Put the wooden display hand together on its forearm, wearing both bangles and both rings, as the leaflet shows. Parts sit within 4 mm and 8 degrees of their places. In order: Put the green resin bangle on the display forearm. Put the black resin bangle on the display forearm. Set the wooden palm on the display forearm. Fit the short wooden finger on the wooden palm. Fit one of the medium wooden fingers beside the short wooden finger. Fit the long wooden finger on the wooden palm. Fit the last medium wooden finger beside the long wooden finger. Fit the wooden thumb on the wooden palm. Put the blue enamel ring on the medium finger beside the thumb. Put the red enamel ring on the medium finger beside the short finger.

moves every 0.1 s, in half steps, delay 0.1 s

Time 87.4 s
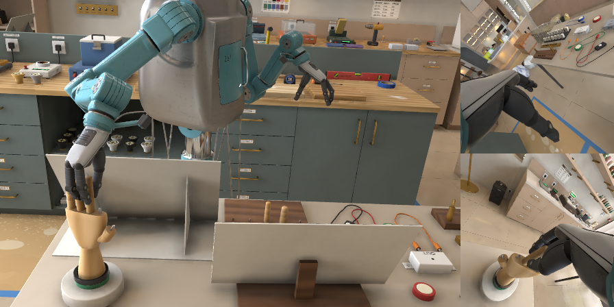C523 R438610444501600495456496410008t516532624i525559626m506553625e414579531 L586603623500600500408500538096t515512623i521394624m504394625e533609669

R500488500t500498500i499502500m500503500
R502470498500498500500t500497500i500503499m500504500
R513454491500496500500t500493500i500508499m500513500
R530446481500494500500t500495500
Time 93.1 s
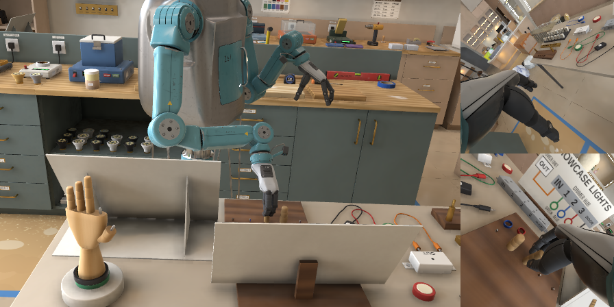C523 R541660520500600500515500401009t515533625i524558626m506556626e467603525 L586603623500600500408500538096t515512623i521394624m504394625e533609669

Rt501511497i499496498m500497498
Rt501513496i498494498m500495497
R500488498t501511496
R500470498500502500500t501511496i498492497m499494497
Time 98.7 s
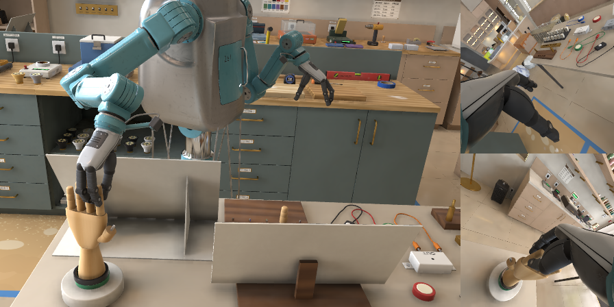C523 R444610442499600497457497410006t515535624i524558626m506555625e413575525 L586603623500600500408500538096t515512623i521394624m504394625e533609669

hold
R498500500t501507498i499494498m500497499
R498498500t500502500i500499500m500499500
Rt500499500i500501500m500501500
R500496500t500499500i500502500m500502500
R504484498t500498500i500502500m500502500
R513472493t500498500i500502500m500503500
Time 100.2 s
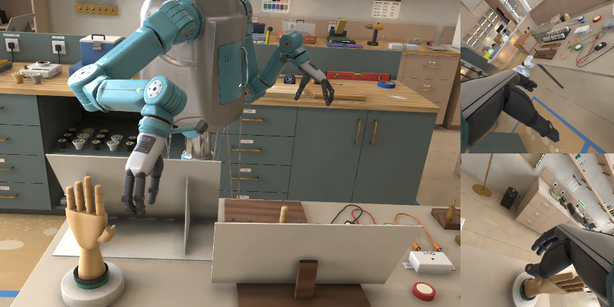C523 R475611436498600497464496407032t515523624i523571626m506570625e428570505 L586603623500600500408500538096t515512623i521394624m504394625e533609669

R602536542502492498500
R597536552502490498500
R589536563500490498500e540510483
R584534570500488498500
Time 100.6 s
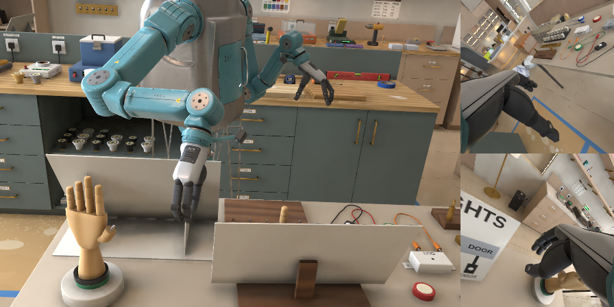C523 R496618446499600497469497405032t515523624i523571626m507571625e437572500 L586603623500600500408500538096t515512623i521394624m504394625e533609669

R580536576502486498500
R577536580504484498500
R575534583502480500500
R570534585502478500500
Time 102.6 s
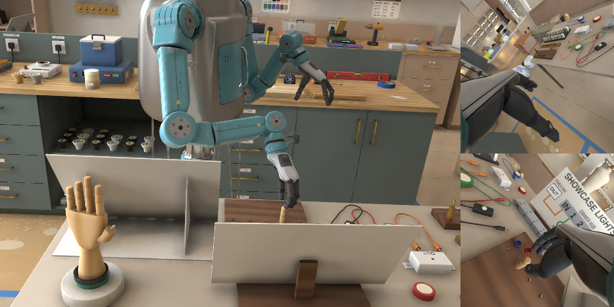C523 R554650520500600500531500405032t515523624i523571626m507571625e475602523 L586603623500600500408500538096t515512623i521394624m504394625e533609669

hold
R500512500
R500526500
R500538500502498500500
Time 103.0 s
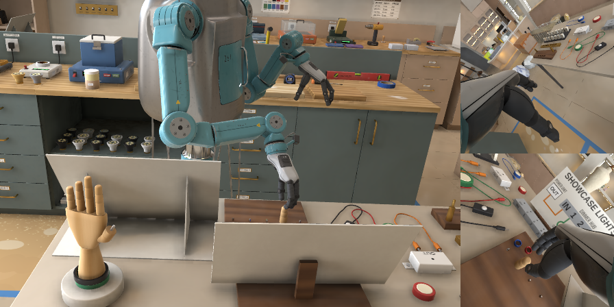C523 R554652520500600500531500405032t515523624i523571626m507571625e475602524 L586603623500600500408500538096t515512623i521394624m504394625e533609669

R500540500
R500534500500500500500
R500526500
R500514500
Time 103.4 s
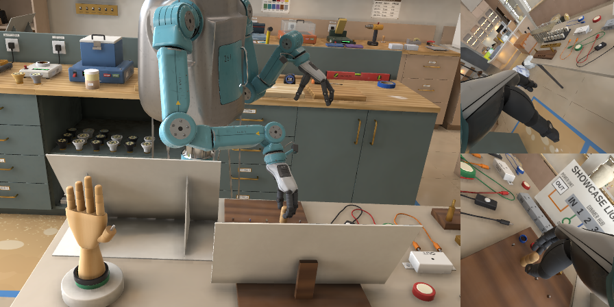C523 R554660520500600500531500405032t515523624i523571626m507571625e475603526 L586603623500600500408500538096t515512623i521394624m504394625e533609669

hold
hold
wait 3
R502500500
hold
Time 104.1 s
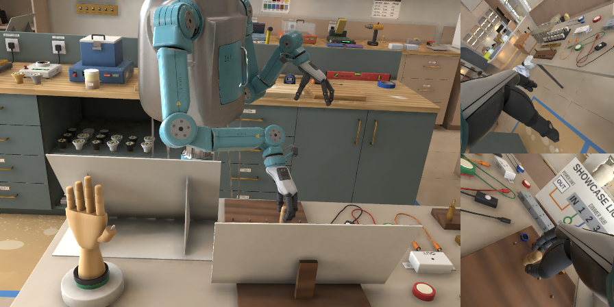C523 R554661520500600500531500405032t515523624i523571626m507571625e475603526 L586603623500600500408500538096t515512623i521394624m504394625e533609669

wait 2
Rt501505500i500493500m500495500
hold
Rt500505500i500493499m500494500
Rt500504500i500493499m500494500
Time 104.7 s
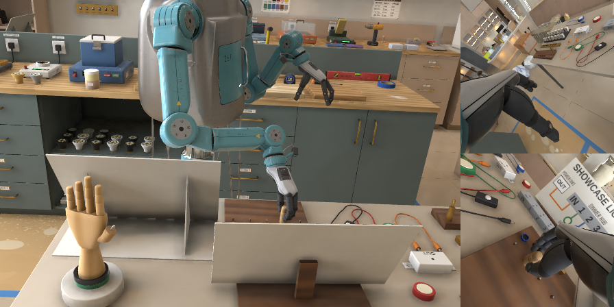C523 R554661520500600500531500405023t515527624i523565626m507566626e475603526 L586603623500600500408500538096t515512623i521394624m504394625e533609669

Rt500504500i500494500m500494500
Rt500504500m500494500
Rt500499500i500501500m500494500
Rt500504499i500497499m499498499
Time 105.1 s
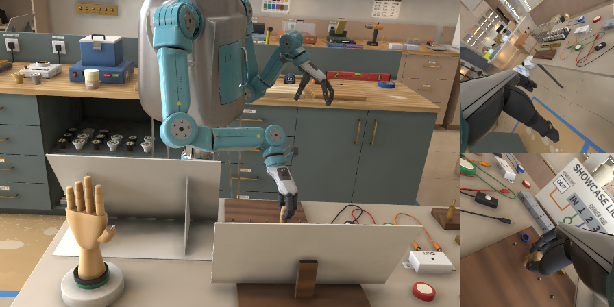C523 R554661520500600500531500405016t515529625i524560626m507560626e475603526 L586603623500600500408500538096t515512623i521394624m504394625e533609669

Rt501510497i499495498m499497497
Rt501512497i499494498
R500490500m500497498e501496490
R498472498m500496499
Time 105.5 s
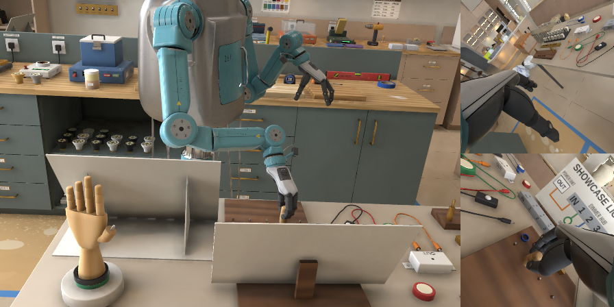C523 R554661520500600500532500405014t515530624i524560625m506560625e475603526 L586603623500600500408500538096t515512623i521394624m504394625e533609669

R493456489500502504500
R481446476501504508500i499494498
R467444458503504510500
R451446438503504512500t501511497
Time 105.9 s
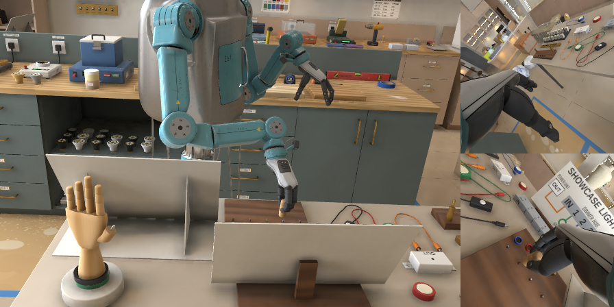C523 R551651517497600501530502405014t515531624i524560625m506560625e473600520 L586603623500600500408500538096t515512623i521394624m504394625e533609669

R442450427503506512500t501512497i499493498m500495498
R437456422502506514500e460460447
R435462422502506514500t501513496i499492498e458456447
R435466420500506514500
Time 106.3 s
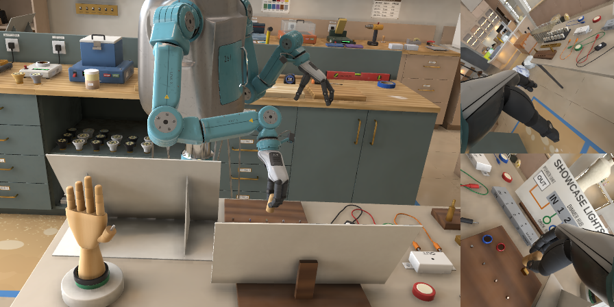C523 R539641501487599503526506404013t515531624i524559626m506560625e465593509 L586603623500600500408500538096t515512623i521394624m504394625e533609669

R433468420502506514500
R431468421502506514500m500494497
R429470423502506514500
R429472423502506514500
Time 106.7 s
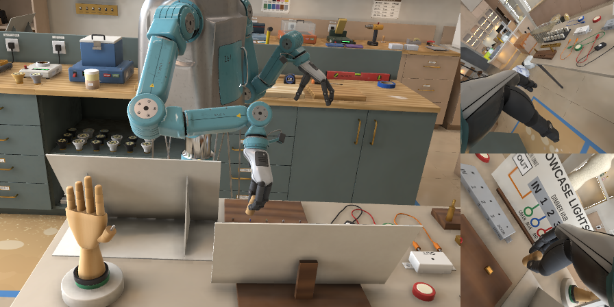C523 R524635485478597505521510403013t515531624i525559626m507559625e455583501 L586603623500600500408500538096t515512623i521394624m504394625e533609669

R427472423502506514500e458438467
R424474425500506514500e457432469
R424474427500506514500
R422474428502506514500
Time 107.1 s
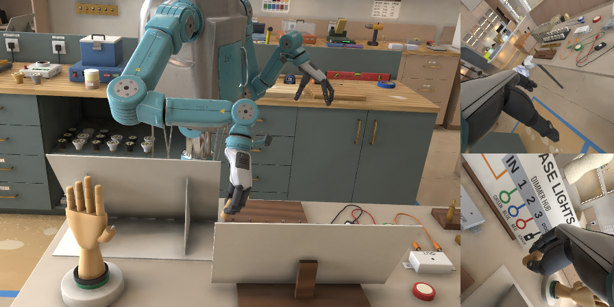C523 R508629469469595507516513402013t515531624i525559626m507559625e446569495 L586603623500600500408500538096t515512623i521394624m504394625e533609669

R420474430502508514500
R417474432502506514500t503513496m499495498
R415472435502506514500
R413472439500506514500
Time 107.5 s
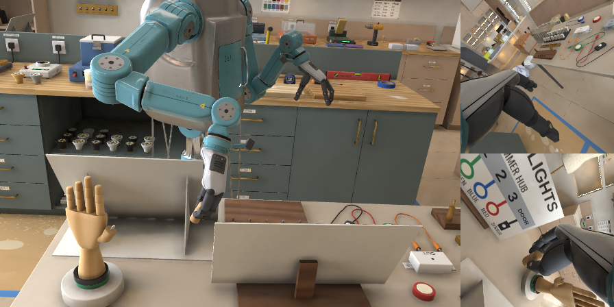C523 R491623454460591511510516402013t515531624i525559626m506559625e438557493 L586603623500600500408500538096t515512623i521394624m504394625e533609669

R410474445500506514500
R407474449500506514500
R407474455501506512500
R408476461501504510500
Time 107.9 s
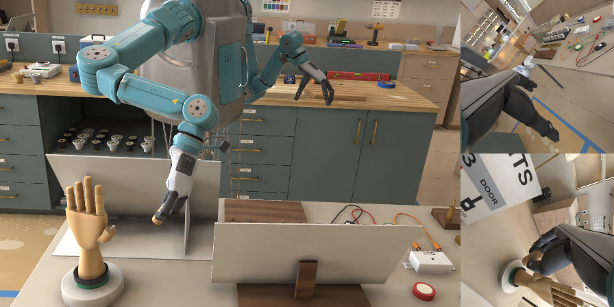C523 R472617443452587514504518402013t515531624i525559626m506559625e430558497 L586603623500600500408500538096t515512623i521394624m504394625e533609669

R421480470
R442484481500500504500i497491496
R465492490
R487496494
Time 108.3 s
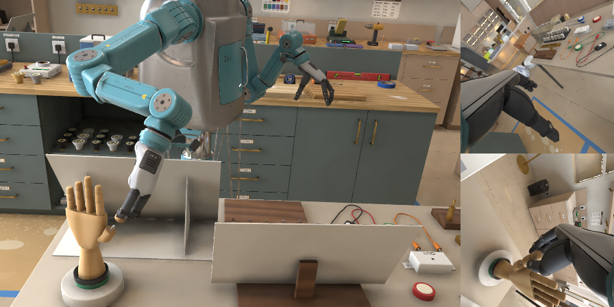C523 R457613438449585515502519402013t515531624i524559626m506559625e425560502 L586603623500600500408500538096t515512623i521394624m504394625e533609669

hold
hold
hold
hold
R500506502
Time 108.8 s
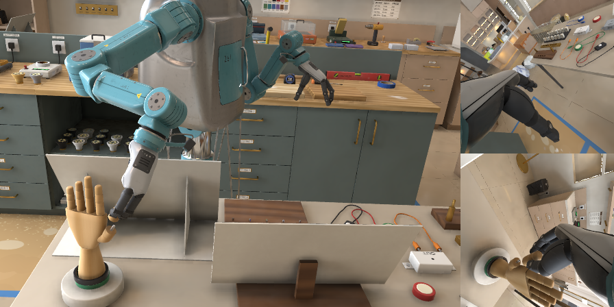C523 R456613437449585515502518402013t515531624i523559625m506559625e425560502 L586603623500600500408500538096t515512623i521394624m504394625e533609669

R500510502498500500500
R500512502
R502512502498498500500
R500512502t501513496i499491497
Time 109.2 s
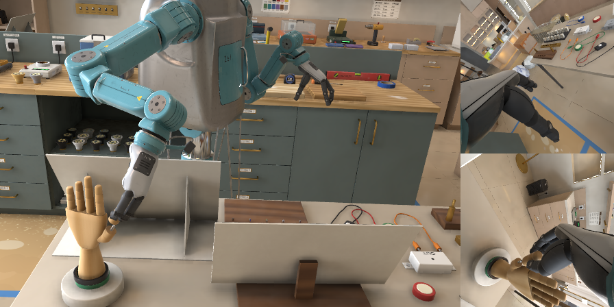C523 R456616437449585513503517402013t515531624i523559625m506559625e425560502 L586603623500600500408500538096t515512623i521394624m504394625e533609669

R500512502498498500500
R498512502
R498512502
R496512502
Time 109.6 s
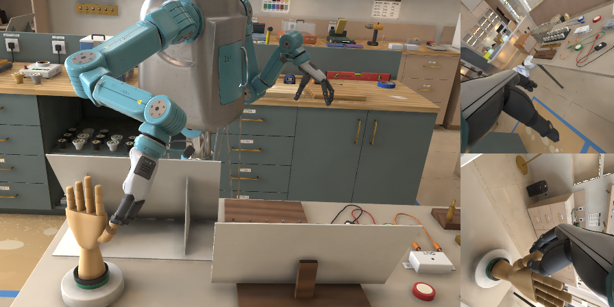C523 R456618438449585512503516401013t515531624i524559625m506559625e425561503 L586603623500600500408500538096t515512623i521394624m504394625e533609669

R496510502498500500500
R494510501
R494510501
R494510501
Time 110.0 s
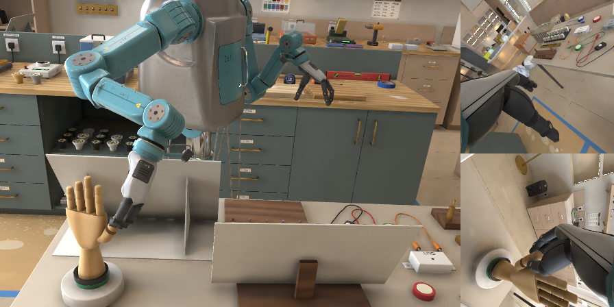C523 R455620438449585512503515401013t515531624i524559625m506559625e424562504 L586603623500600500408500538096t515512623i521394624m504394625e533609669

R494510501
R494510501e498496500
R496506502
R500500500
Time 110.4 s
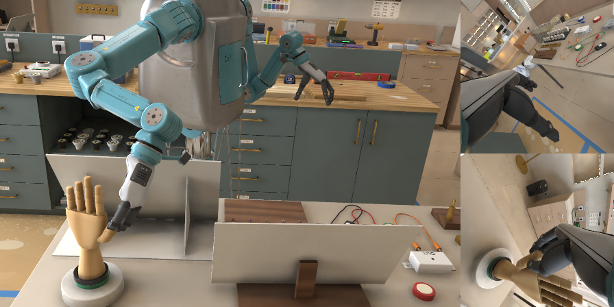C523 R454622438449585511504515401013t515531624i524559625m506559625e423562504 L586603623500600500408500538096t515512623i521394624m504394625e533609669

hold
hold
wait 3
R500500500t501512497i498492498m500496499
R500498500t500505499i499496499m500498500
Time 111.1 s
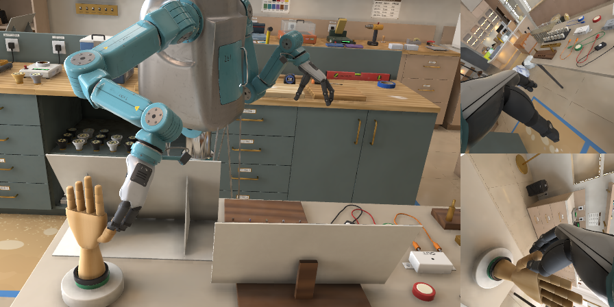C523 R454622438449585512503515401013t515531624i524559625m506559625e423562504 L586603623500600500408500538096t515512623i521394624m504394625e533609669

R502498500t500499500i500500499m500500499
R502496500t500499500i500501500m500501500
R510482497t500499500i500502500m500502500
R519470494t500499500i500502500m500503500
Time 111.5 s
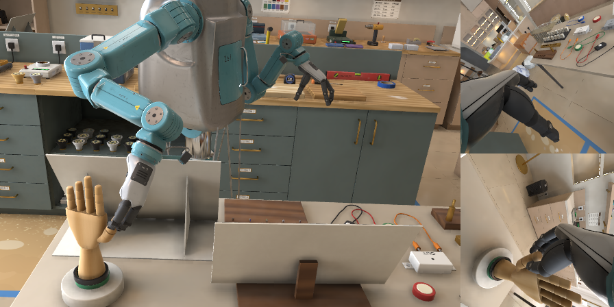C523 R455620438449585511503515401017t515529624i524561626m506561625e424561504 L586603623500600500408500538096t515512623i521394624m504394625e533609669

R527468497t500496500i500504500m500504500
R530474504500498498500t500492500i500510500m500510500
R540486517500496496500t501494500
R555500531501494492500
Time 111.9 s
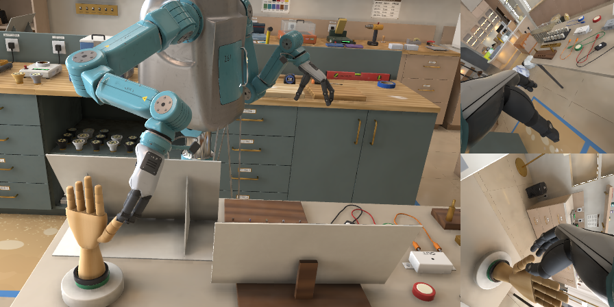C523 R462615439450586511505515401032t515523624i524569625m506570625e426560501 L586603623500600500408500538096t515512623i521394624m504394625e533609669

R573510545501492490500
R584518554499492488500
R588520559500492486500
R588522559500490484500e524500485
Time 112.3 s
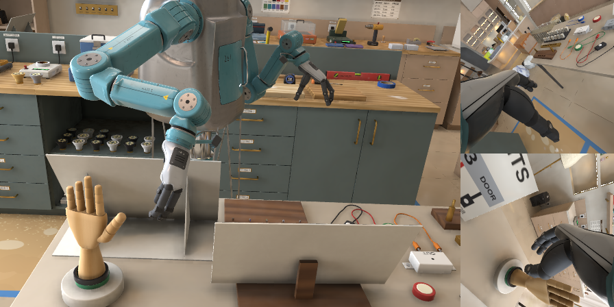C523 R478618450456590508512514402035t515522624i524571625m506572625e429562500 L586603623500600500408500538096t515512623i521394624m504394625e533609669

R587526561502490484500
R587528561502490486500
R587528561500490486500
R588528559500490486500
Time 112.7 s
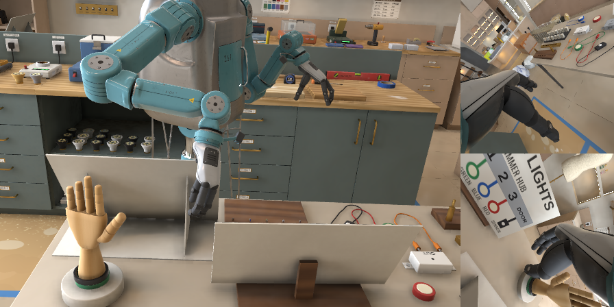C523 R497624462465594504521512403035t515522624i524571625m506572625e437562495 L586603623500600500408500538096t515512623i521394624m504394625e533609669

R585530561502490484500
R585530561502490484500
R585532563500490484500
R585532561500490486500
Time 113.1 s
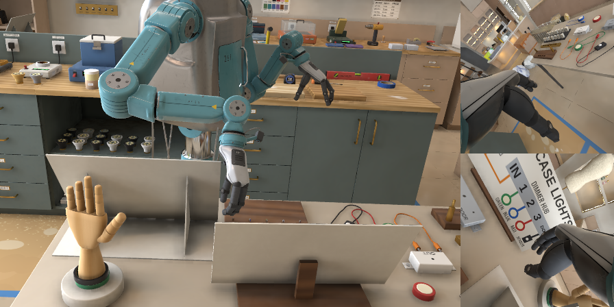C523 R515630475475597502529510405035t515522624i524571625m506572625e447574497 L586603623500600500408500538096t515512623i521394624m504394625e533609669

R585534561500490486500
R585534561500488486500
R583536560500488486500
R583536560500490484500
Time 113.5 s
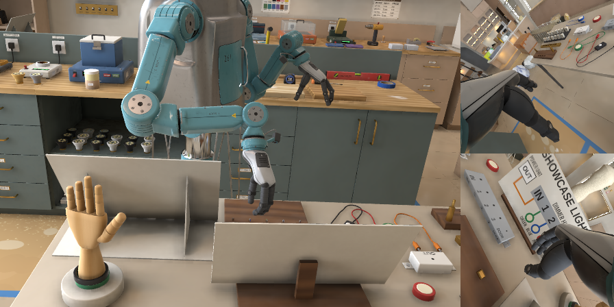C523 R531636486483599501536507407035t515522624i524571625m506572625e455584502 L586603623500600500408500538096t515512623i521394624m504394625e533609669

R581538560500490484500
R581538560500490486500
R582540558500490486500
R580544558500490486500e552528538
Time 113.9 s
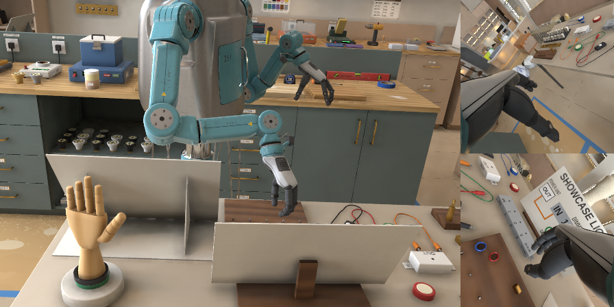C523 R551645500494600500544502410035t515522624i524571625m506572625e470596513 L586603623500600500408500538096t515512623i521394624m504394625e533609669

R574548555499492488500e554524539
R567548548501496492500
R548542534500498496500
R528534519
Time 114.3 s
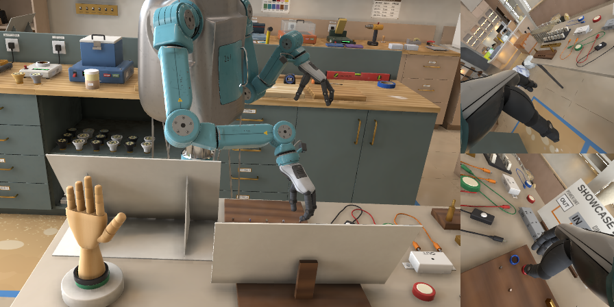C523 R565655510499600500547500412035t515522624i524571625m506572625e481600521 L586603623500600500408500538096t515512623i521394624m504394625e533609669

R511520507
hold
hold
hold
R500512500
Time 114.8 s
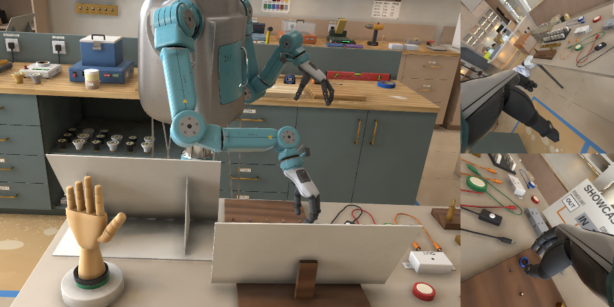C523 R567657511500600499547500412035t515522624i524571625m506572625e482601523 L586603623500600500408500538096t515512623i521394624m504394625e533609669

R502526500
R502534500
R500534500
R500532500
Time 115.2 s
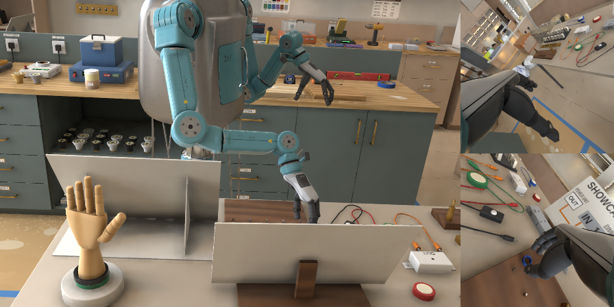C523 R567663511500600499547500412035t515522624i524571625m506572625e483602525 L586603623500600500408500538096t515512623i521394624m504394625e533609669

R500526500
hold
R498508500
R498508500500500500500i499501500
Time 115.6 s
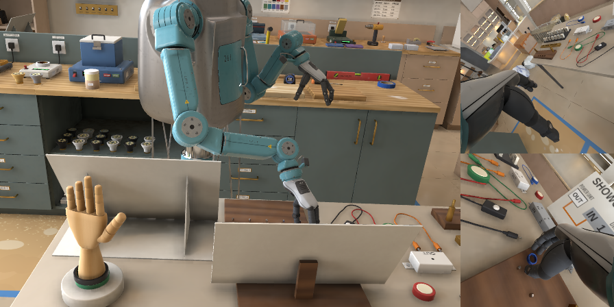C523 R567666511500600500548500412035t514521624i524572625m506572625e484602526 L586603623500600500408500538096t515512623i521394624m504394625e533609669

hold
Rt501501500
R498506500
R498504500
R498502500
Rm501501500
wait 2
Rt501505500i500495500m500495500
hold
Rt500505500i500495500m499495500
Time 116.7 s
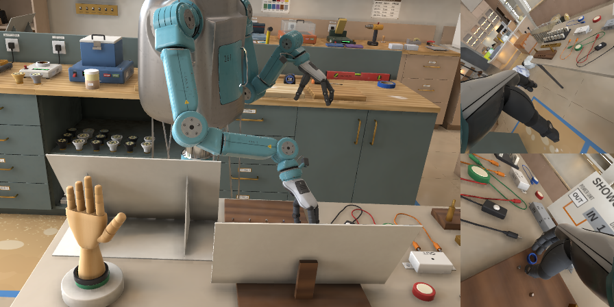C523 R567666511500600500548500412030t515524624i523569625m507569625e483602526 L586603623500600500408500538096t515512623i521394624m504394625e533609669

Rt500504500i500495500m500495500
Rt500504500i500495500m500495500
Rt500505500i500495500m500495500
Rt500506500i500495500m500495500
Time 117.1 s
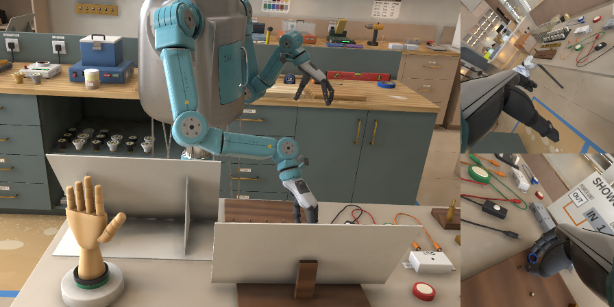C523 R567666511500600500548500412022t515526625i523563626m507563625e483602526 L586603623500600500408500538096t515512623i521394624m504394625e533609669

Rt500506500i500495500m500495500
Rt500502500i500494500m500497500
Rt501506498i500498499m500499499
Rt501510497i499498498m499497498
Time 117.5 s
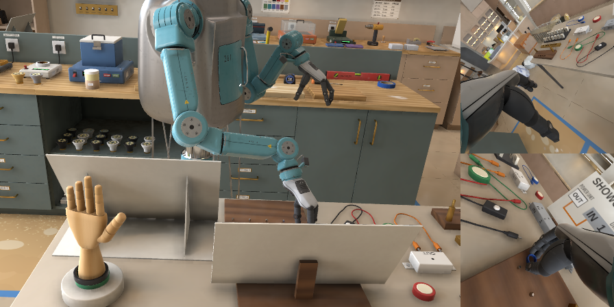C523 R567666511500600500548500412018t515526625i524559626m507560626e483602526 L586603623500600500408500538096t515512623i521394624m504394625e533609669

Rt501511497
Rt501511498i499496499m500496499
hold
hold
